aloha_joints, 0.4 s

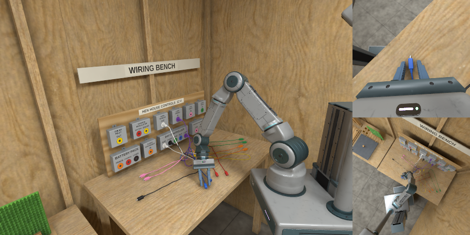R joints 52 42 24 122 17 42 -142, 399 -94 19, -6 57 -82, 99 12 0, 30. Torso joints 519. Base. Camera 445 765 658, 9 -95 -31, -100 -8 -5
[0.916, 0.728, 0.427, 2.137, 0.292, 0.729, -2.480, 0.27, 0.519, 0.000, 0.000, 0.000]

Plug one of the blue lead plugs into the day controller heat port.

[0.915, 0.736, 0.426, 2.135, 0.290, 0.722, -2.481, 0.27, 0.519, 0.000, 0.000, 0.000]
